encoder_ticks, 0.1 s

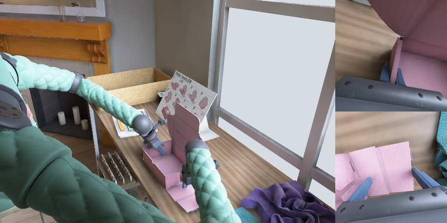R joints 54 46 -77 113 62 -86 65, 647 -169 25, 0 2 -100, -1 -100 -2, 110. L joints 55 47 -86 118 31 -75 77, 683 149 21, 48 -1 -88, -2 -100 0, 9. Torso joints 722. Base. Camera 157 -824 796, 44 78 -45, 87 -50 0
2662,2574,1171,3333,2758,1075,2791,110,2678,2582,1075,3394,2400,1198,2923,9,722,0,0,2048

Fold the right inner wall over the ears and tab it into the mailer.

2659,2578,1172,3333,2759,1081,2785,108,2667,2581,1069,3388,2366,1213,2933,7,720,0,0,2048
